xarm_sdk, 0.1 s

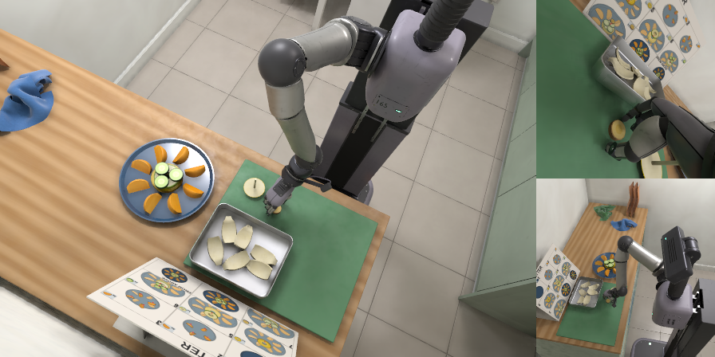R 413 -154 22, 1 0 -100, 93 -36 1, 26, tips 12 12 104, 13 66 106, 6 36 63, -8 34 56. Base. Camera 801 -94 1016, -42 -11 -90, -44 89 10
arm.set_servo_cartesian([413.5, -153.7, 22.2, 179.2, 0.0, 69.2])
arm.set_gripper_position(276)
arm.move_thumb(12.3, 12.5, 104.2)
arm.move_index(12.5, 66.2, 105.6)
arm.move_middle(5.6, 36.2, 62.5)
arm.move_ring(-8.3, 33.7, 55.8)
base.move(0.0, 0.0, 0.0)

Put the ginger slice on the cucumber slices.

arm.set_servo_cartesian([413.8, -153.6, 21.6, 179.1, 0.0, 69.2])
arm.set_gripper_position(196)
arm.move_thumb(12.3, 17.4, 104.2)
arm.move_index(12.5, 60.4, 105.6)
arm.move_middle(5.6, 36.2, 62.6)
arm.move_ring(-8.3, 33.7, 55.9)
base.move(0.0, -0.1, 0.0)
